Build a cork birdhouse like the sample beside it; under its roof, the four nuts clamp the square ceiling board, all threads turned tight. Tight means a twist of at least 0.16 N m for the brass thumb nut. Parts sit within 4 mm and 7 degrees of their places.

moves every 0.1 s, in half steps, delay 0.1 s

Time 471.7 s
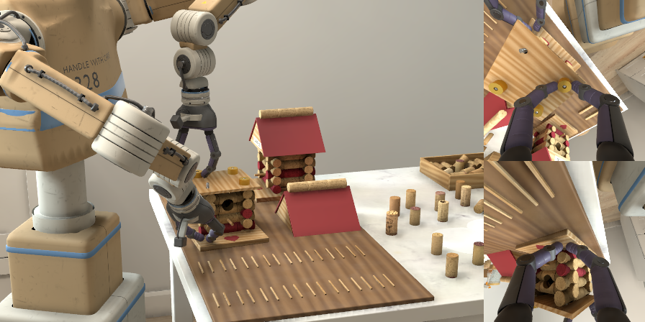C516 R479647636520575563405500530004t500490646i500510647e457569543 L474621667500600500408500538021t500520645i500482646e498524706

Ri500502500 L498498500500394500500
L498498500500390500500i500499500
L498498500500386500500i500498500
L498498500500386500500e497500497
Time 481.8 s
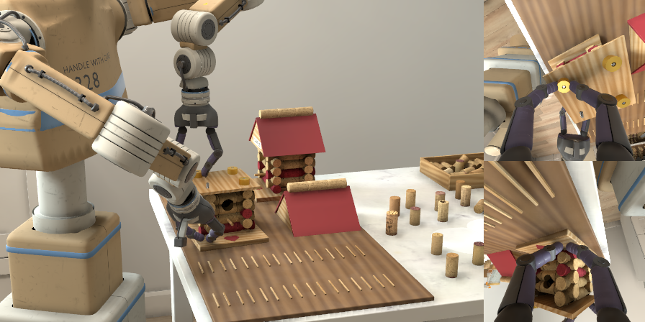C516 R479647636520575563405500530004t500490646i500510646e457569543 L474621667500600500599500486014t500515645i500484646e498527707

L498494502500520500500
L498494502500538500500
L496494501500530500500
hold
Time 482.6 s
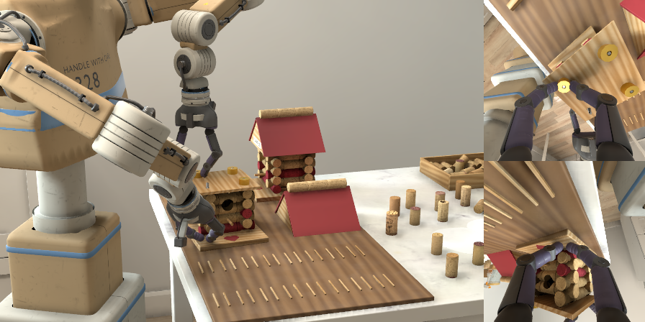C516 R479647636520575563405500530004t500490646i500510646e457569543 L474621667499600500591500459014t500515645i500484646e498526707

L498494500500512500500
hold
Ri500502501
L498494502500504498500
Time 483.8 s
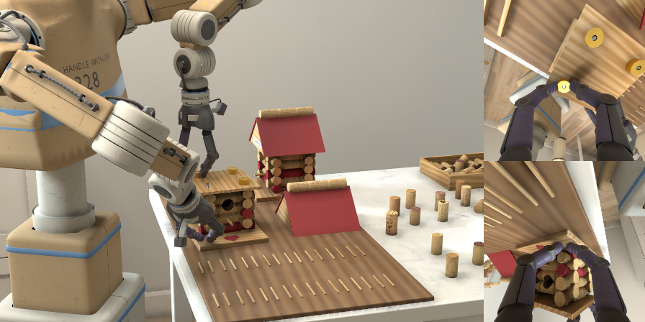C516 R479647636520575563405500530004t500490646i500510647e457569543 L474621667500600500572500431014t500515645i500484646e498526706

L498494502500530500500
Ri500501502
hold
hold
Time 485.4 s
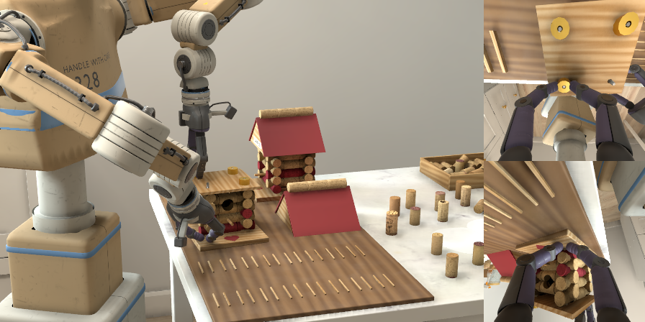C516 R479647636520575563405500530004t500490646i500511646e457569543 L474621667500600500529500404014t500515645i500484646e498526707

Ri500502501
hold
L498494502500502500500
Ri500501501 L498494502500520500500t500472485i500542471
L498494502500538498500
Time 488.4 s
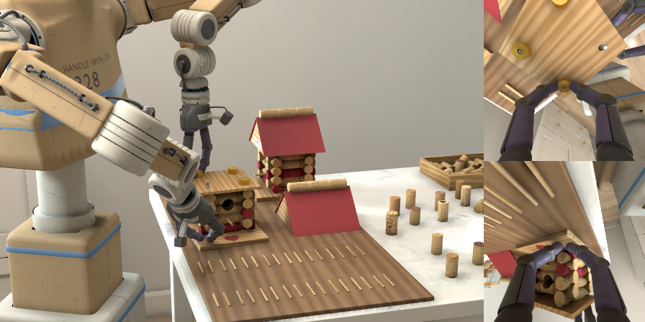C516 R479647636520575563405500530004t500490646i500510647e457569543 L474621667500600500452500412014t500516645i500485646e498525706

L498494502500528500500
hold
hold
hold
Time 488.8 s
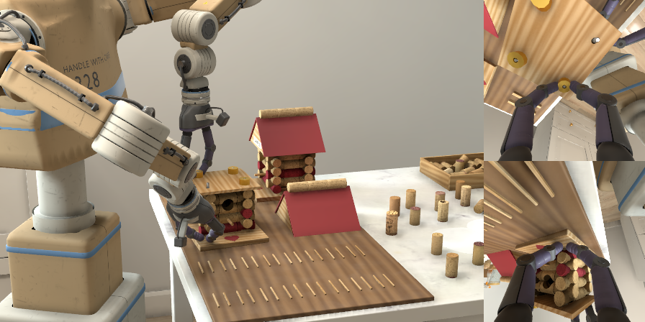C516 R479647636520575563405500530004t500490646i500510647e457569543 L474621667499600500439500421014t500516646i500485646e498525707

L498494500502522498500
L498494500502540498500e499490496
Rt500496501 L498494500500530500500
hold
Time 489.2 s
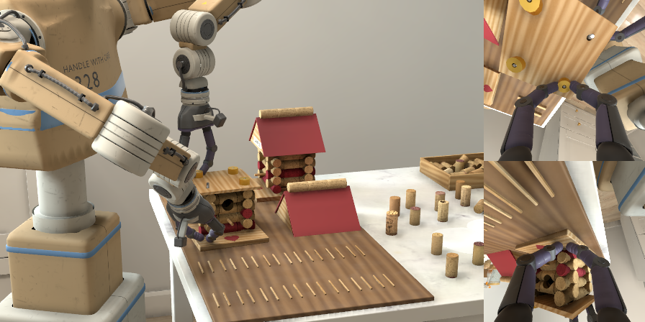C516 R479647636520575563405500530004t500490646i500510647e457569543 L474621667500600500426500432014t500516645i500485646e498524706

hold
Ri500500501
Rt500497502 L498494500500504500500
L498494500500522500500
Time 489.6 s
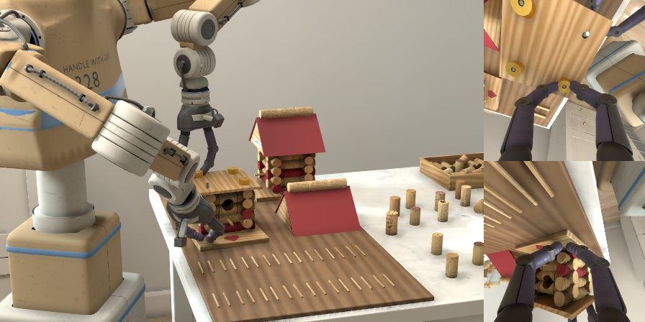C516 R479647637520575563405500530004t500489646i500510647e457569543 L474621667500600500424500434014t500516646i500485646e498525706

L498494500500536500500
L498494500500528500500
L498494500500512498500
Ri500501500
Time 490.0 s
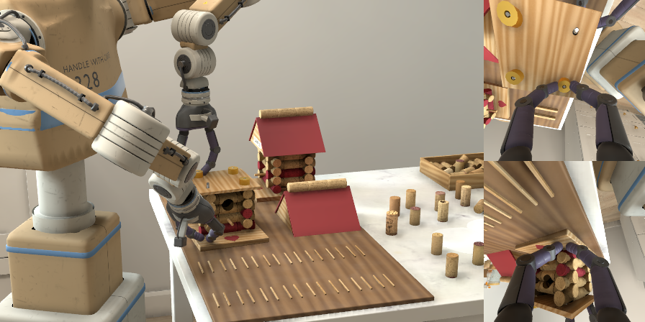C516 R479647636520575563405500530004t500489646i500510647e457569543 L474621667500600500414500449014t500515645i500485646e498525706

Rt500498501
Lt500478489i500533480
Lt500492497i500513495
L498494500502500500500t500501500i500499500
L498494500502496500500t500503500i500497500
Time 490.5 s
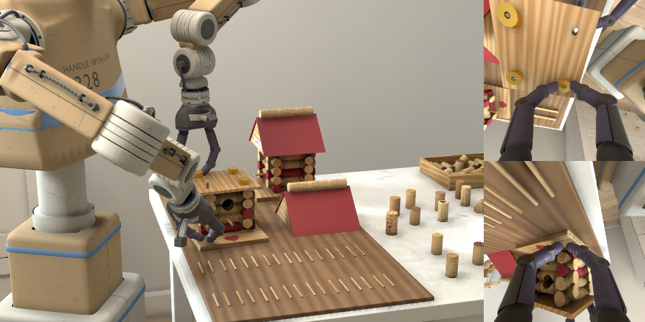C516 R479647636520575563405500530004t500490646i500510647e457569543 L474621667500600500414500449017t500517646i500484646e498524706

L498496500500492500500t500504500i500495500
L498496500500488500500t500507500i500493500
L498498500500486500500i500495500
L498498500500490500500
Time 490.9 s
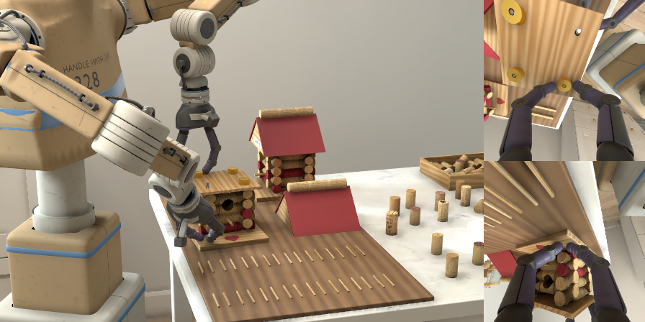C516 R479647636520575563405500530004t500490646i500510647e457569543 L474621667500600500418500442030t500524646i500477646e498524706

Rt500497501 Lt500501500i500499500
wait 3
Ri500500501
L498500500
hold
L498500498
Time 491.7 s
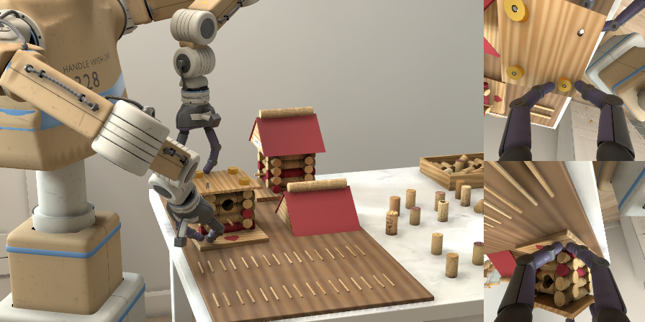C516 R479647636520575563405500530004t500489646i500510647e457569543 L474621667500600500419500441032t500525646i500477646e498525706

hold
hold
L500498500t500495500i500504501
hold
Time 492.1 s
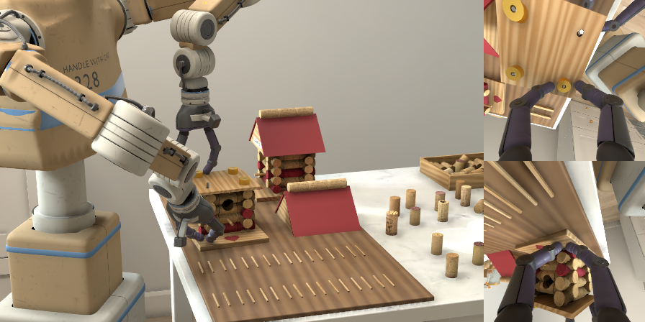C516 R479647636520575563405500530004t500489646i500510647e457569543 L474621667500600500419500441030t500524646i500477646e498525706

Rt500499501 L500498500500498500500t500495500i500504500
Ri500501500 Lt500495500i500506500
Lt500495500i500506500
Lt500499500
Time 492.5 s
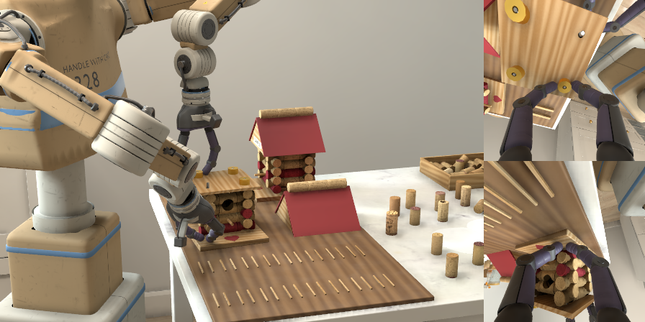C516 R479647636520575563405500530004t500490646i500510647e457569543 L475621667500600500420500440020t500518646i500482647e498525706

L498498500500498500500t500498499i500502499
Rt500498502 L498500500500492500500t500495498i500507497
L498498500500464500500t500490496i500512495
L498498500500440500500t500489496i500515494e498496498
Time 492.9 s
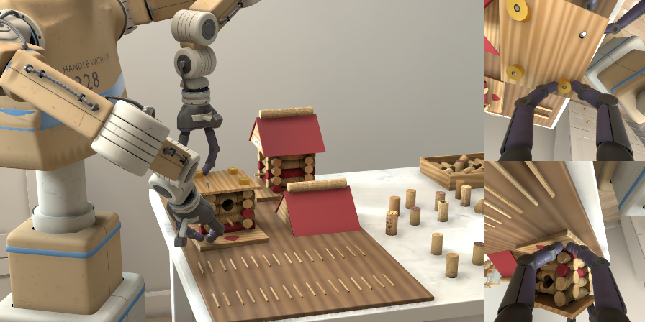C516 R479647636520575563405500530004t500490646i500511647e457569543 L475621667500600500428500431018t500518646i500483646e498525706

L498498500500454500500
Lt500493498i500510497
Lt500494498i500508497
Rt500496501i500499500 Lt500495499i500507498
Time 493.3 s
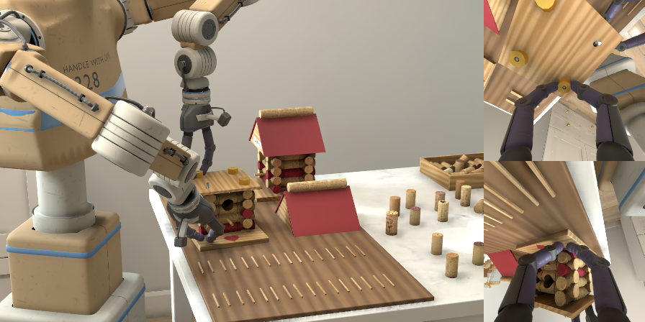C516 R479647636520575563405501530003t500491646i500511647e457569543 L475621667500600500443500418018t500517646i500483646e498524706

Lt500494498i500508497
L498498500500502498500t500489496i500515494
L498498500500512498500t500485494i500521491
L498498500500542500500
L498498500500566500500t500485494i500522491
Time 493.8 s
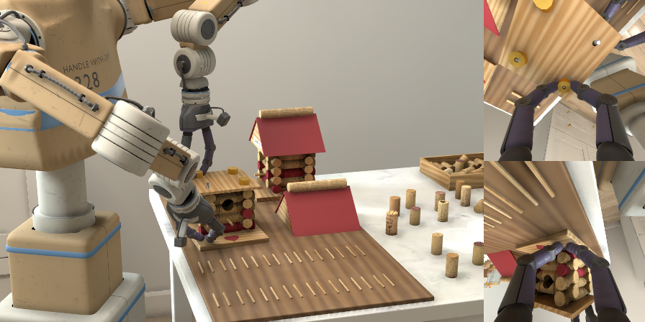C516 R479647636520575563405501530003t500490646i500510646e457569543 L475621667500600500437500423016t500517646i500484646e498524706

L498496500500548500500i500522490
L498496500500518500500t500484493i500523489
L498498500t500483493i500524489
Ri500501500 Lt500481491i500526487
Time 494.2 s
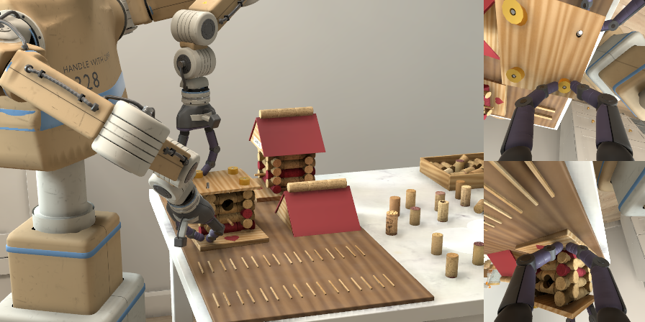C516 R479647636520575563405500530003t500490646i500510647e457569543 L475621667500600500418500443016t500517646i500484646e498524706

Rt500496501 L498496500500504500500t500477489i500532483
L498496500500522500500t500474487i500536479
L498498500500536500500t500472484i500539475
L498498500500528500500t500470483i500541473
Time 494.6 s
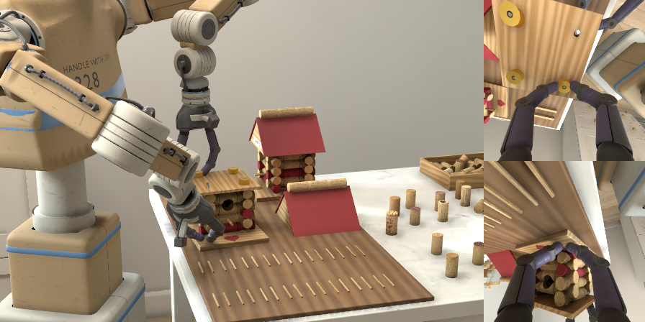C516 R479647636520575563405500530004t500489645i500510646e457569543 L475621667500600500412500452015t500516646i500485646e498524706

Rt500497502
Ri500501501
hold
L498496500500504500500
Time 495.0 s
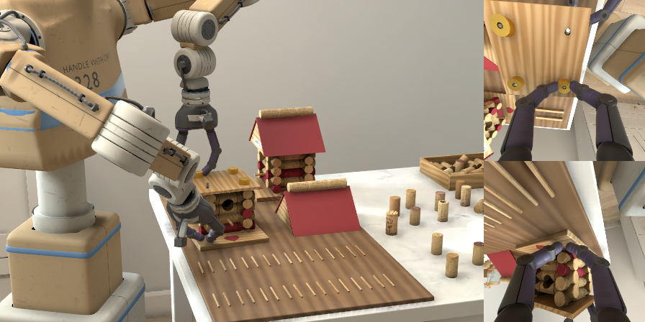C516 R479647636520575563405500530003t500490646i500510646e457569543 L475621667500600500409500460014t500516645i500485646e498524706

L498496500500522500500
L498496500500536498500
L498496500500528498500
L498496500500512500500
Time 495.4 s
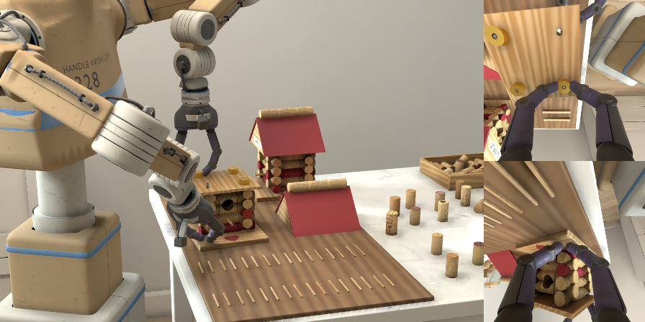C516 R479647636520575563405500530003t500490646i500510646e457569543 L475621667500600500403500476014t500516645i500485646e498524706

hold
hold
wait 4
L498494502
Ri500502501
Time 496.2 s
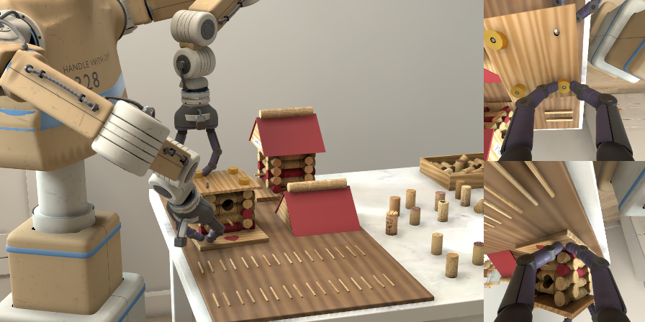C516 R479647636520575563405500530003t500490646i500510647e457569543 L475621667500600500403500477014t500516645i500485646e498524706

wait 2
L498496500500522500500
L498496500500540500500
L498494500500530500500
L500494500500512500500
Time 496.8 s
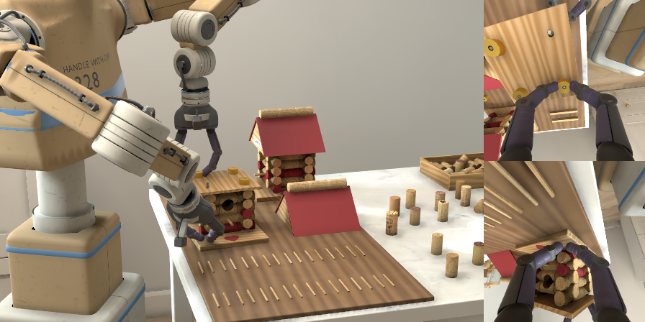C516 R479647636520575563405500530003t500490646i500510647e457569543 L475621667500600500400500494014t500515645i500485646e498524706

hold
L498496500
L498496500500504500500
L498496500500522500500
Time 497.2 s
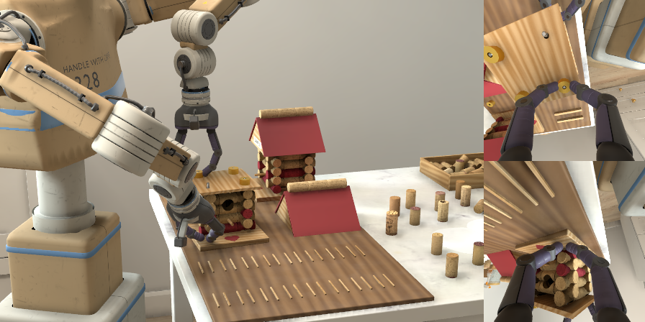C516 R479647636520575563405500530003t500490646i500510647e457569543 L475621667500600500400500497014t500515645i500485646e498525706

L498494500500536500500e498492500
L498494500500528500500
hold
L498496500500504500500
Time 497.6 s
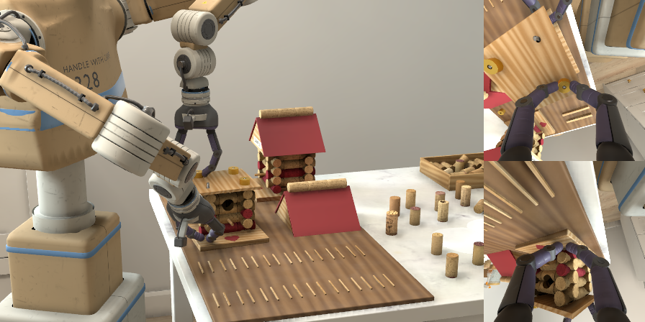C516 R479647636520575563405500530003t500490646i500510647e457569543 L475621667500600500401500515014t500515645i500485646e498524706

hold
hold
Lt500477489i500533482
L498496502500500498500t500492497i500512496
L498496502500496498500t500501500i500499500
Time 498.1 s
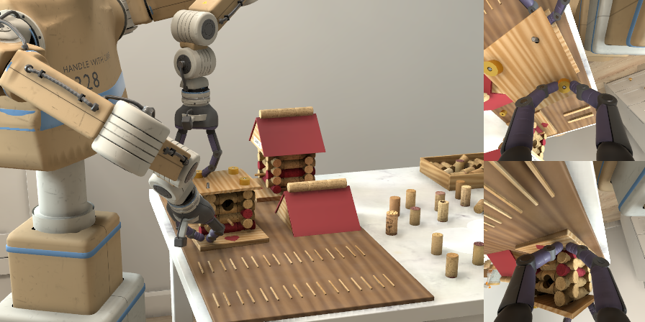C516 R479647636520575563405500530003t500490646i500510647e457569543 L475621667500600500401500515015t500516645i500484646e498524706

L498496502500492500500t500503500i500497500
L498498500500488500500t500505500i500495500
L498498500500486500500t500507500i500493500
Ri500503501
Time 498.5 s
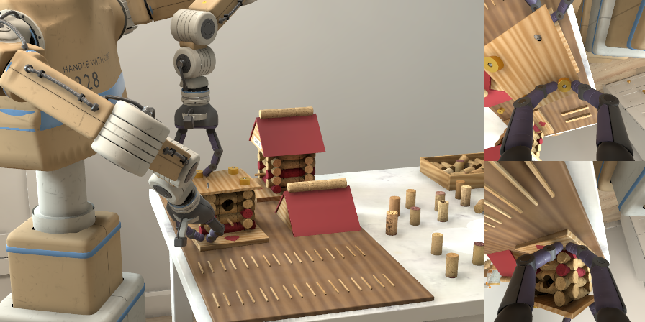C516 R479647636520575563405500530003t500490646i500510647e457569543 L475621667500600500400500508023t500520646i500481646e498524706

Lt500503500i500497500
Rt500496502 Li500499500
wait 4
L498500500
hold
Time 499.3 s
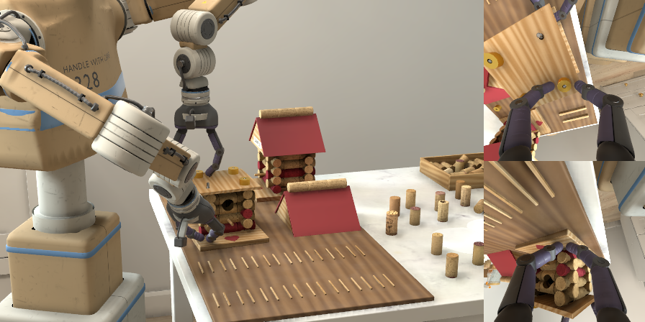C516 R479647636520575563405500530004t500490646i500510647e457569543 L475621667500600500400500506032t500524646i500476647e498524706

hold
L498498498500498500500t500496500i500505500
Ri500502501
Lt500496500
Lt500496500i500505500
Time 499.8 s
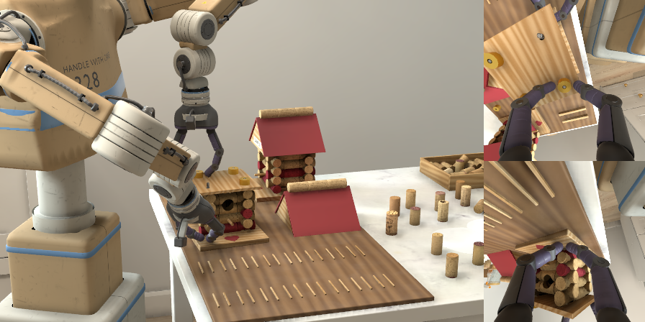C516 R479647636520575563405500530004t500490646i500510647e457569543 L475621667500600500400500505025t500521646i500480647e498524706

L498498500500498500500t500496500i500505500
Lt500496500i500505500
Lt500499500i500501500
L498498500500494500500t500496499i500506498
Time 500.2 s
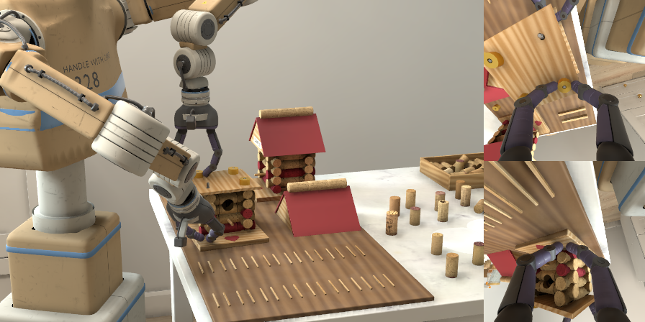C516 R479647636520575563405500530004t500490646i500510647e457569543 L475621667500600500400500504019t500518646i500483647e498524706

L498498500500464500500t500493497i500512495
L498498500500438500500t500490496i500515494
L498498500500452500500
Li500515494
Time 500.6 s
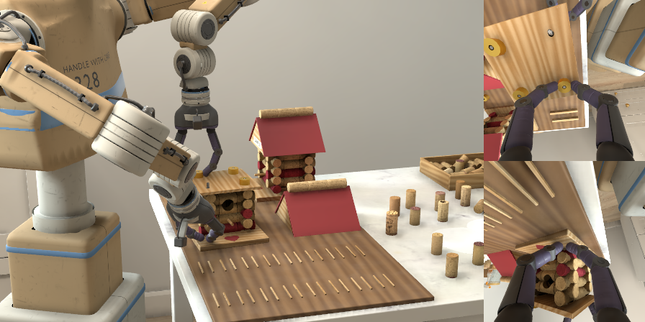C516 R479647636520575563405500530004t500490646i500510647e457569543 L475621666500600500403500476017t500517646i500483646e498525706

hold
Lt500491497
Lt500488495i500519492
Lt500478490i500532483
Lt500471484i500542473
Lt500471484
Li500542472
Lt500471484
L497496507502506500500
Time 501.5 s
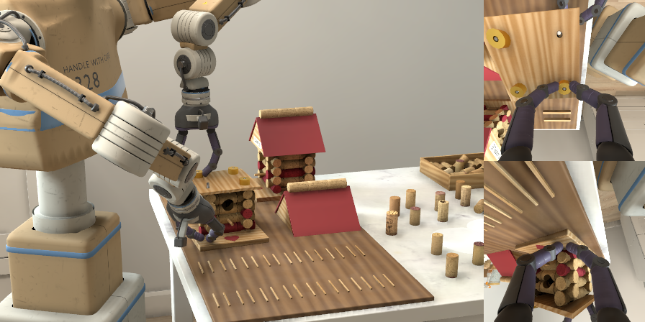C516 R479647636520575563405500530004t500490646i500510647e457569543 L475621666500600500404500473013t500515645i500485646e498525706

L497496507502522500500
L497496507500536500500
L497496507500528500500
hold
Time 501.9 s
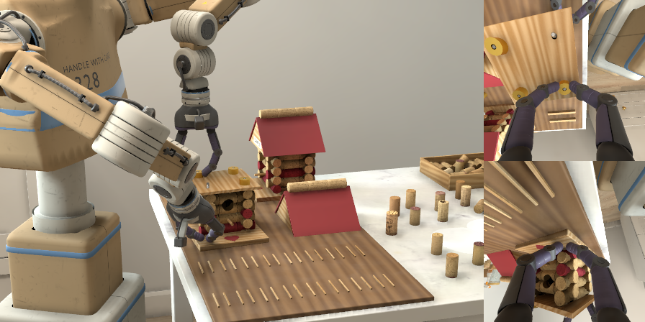C516 R479647636520575563405500530004t500490646i500510647e457569543 L475621666500600499401500489013t500515645i500486646e498525706

hold
L498498509502524500500e498492500
Ri500501501 L498498509502542500500
L498496509502532502500
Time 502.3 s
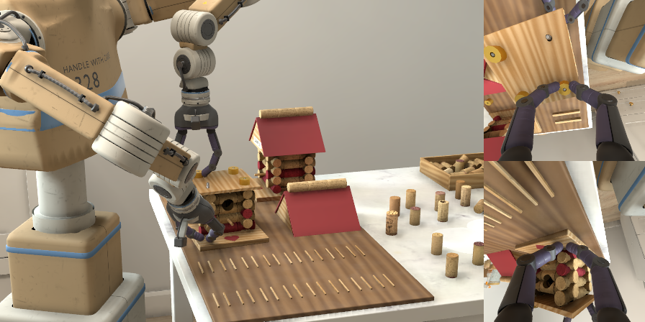C516 R479647637520575563405500530004t500490646i500510647e457569543 L475621666501600499400501500012t500515645i500486646e498524705

hold
Rt500496501i500501500
hold
L497496507502506500500
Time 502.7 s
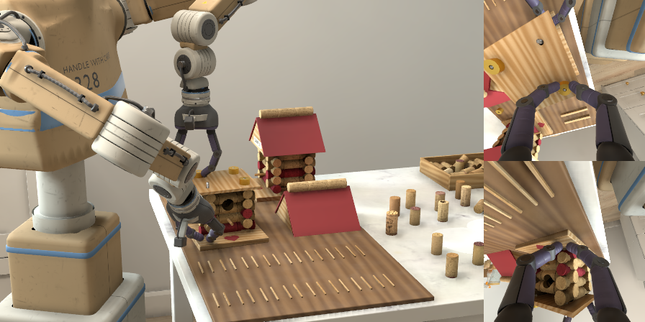C516 R479647636520575563405500530005t500489646i500511647e457569543 L475621666500600500400500509012t500515645i500486646e498524706

L497496507502524500500
L499496506500540500500
Rt500497501 L499498506500532500500
hold
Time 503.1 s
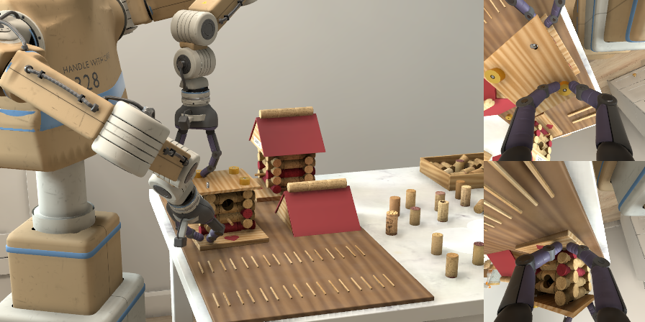C516 R479647636520575563405500530005t500489646i500511647e457569543 L475621666500600500404500527012t500515645i500486645e498524706

Rt500498501i500500501 L499496506
Ri500499500
Lt500478489i500532482
Lt500492497i500512496
Rt500499501 Lt500501500i500499500
Lt500503500i500497500
Lt500504500i500496500
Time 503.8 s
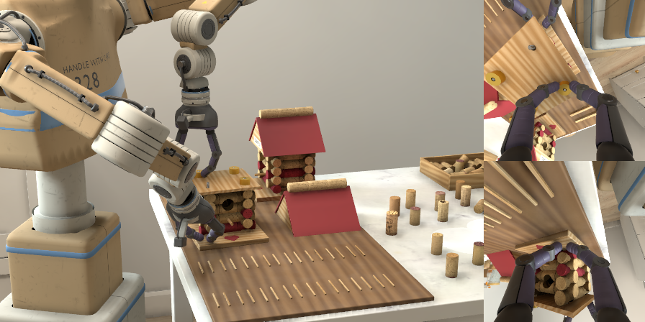C516 R479647636520575563405500530005t500489646i500511647e457569543 L475621666500600500404500528016t500517646i500484646e498524706

Rt500499501 Lt500508500i500492500
Lt500509500i500491500
Rt500499501 Lt500505500i500494500
Rt500499501 Lt500501500i500498500
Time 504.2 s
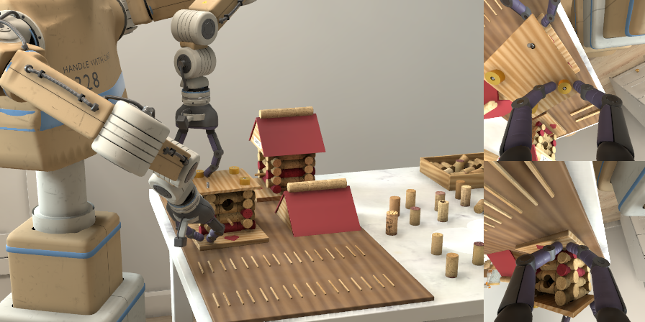C516 R479647636520575563405500530005t500489646i500511647e457569543 L475621667500600500404500529033t500526646i500476646e498524706

hold
Rt500499501
hold
Ri500498500 L498496500
L498482500
L498468500
